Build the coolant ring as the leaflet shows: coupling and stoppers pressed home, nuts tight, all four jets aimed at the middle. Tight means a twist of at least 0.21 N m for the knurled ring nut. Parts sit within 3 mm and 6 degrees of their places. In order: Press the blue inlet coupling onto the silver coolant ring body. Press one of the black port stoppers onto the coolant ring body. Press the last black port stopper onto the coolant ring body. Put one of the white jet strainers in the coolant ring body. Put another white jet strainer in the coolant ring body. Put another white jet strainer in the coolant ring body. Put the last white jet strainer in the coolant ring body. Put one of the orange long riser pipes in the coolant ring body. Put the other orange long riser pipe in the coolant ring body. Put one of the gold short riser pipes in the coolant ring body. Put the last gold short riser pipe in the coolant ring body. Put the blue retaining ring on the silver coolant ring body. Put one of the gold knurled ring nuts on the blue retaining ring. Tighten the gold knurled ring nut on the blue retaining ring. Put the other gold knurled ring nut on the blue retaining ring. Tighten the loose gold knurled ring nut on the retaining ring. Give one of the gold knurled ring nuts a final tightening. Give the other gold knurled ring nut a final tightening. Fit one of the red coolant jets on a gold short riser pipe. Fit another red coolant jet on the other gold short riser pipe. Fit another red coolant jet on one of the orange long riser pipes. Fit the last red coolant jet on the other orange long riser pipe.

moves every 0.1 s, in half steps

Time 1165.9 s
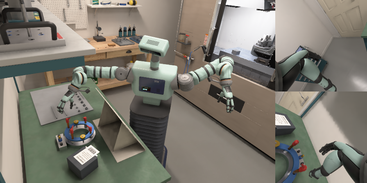C529 R400666481483598491448484416060t512503605i520575605m506575605e400645575 L627642472500600500480500598080t513510603i518411604m503410605e656608561

hold
hold
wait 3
R485496519t500494500i500507500m500507500e501496518
R471492538t501488499i500512499m500512500e500484546
R460490553t501487498i500512499m500513500e504486559 Le500498500
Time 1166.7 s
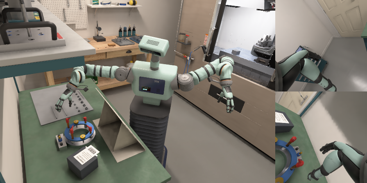C529 R396665486483598491448484416076t513495605i520584605m506584605e401643580 L627642471500600500480500598080t513510603i518411604m503410605e656608561

R454488561e504512559 Le498498496
R452488562t500496499i500503499
R454488559i500501500
R459490551
R466492543
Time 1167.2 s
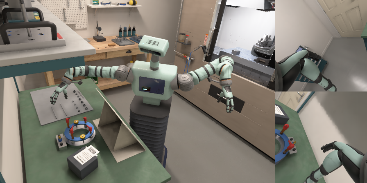C529 R383663501484598491449483416081t513489603i520589604m506589605e402652593 L627642471500600500480500598080t513510603i518411604m503410605e656608561

R473492535
R481492528
R491496516
hold
hold
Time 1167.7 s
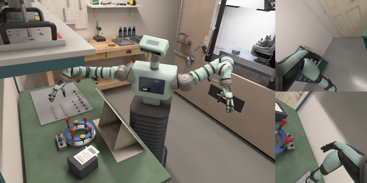C529 R379662506483598491448484416081t513489603i520589604m506589605e403656596 L627642472500600500480500598080t513510603i518411604m503410605e656608561

hold
hold
hold
hold
hold
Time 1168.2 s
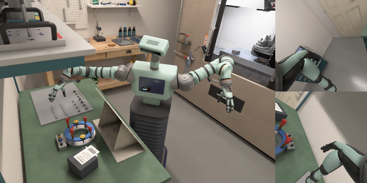C529 R380662506483598491448484416081t513489603i520589604m506589605e403656596 L627642472500600500480500598080t513510603i518411604m503410605e655608561

R501496502
hold
hold
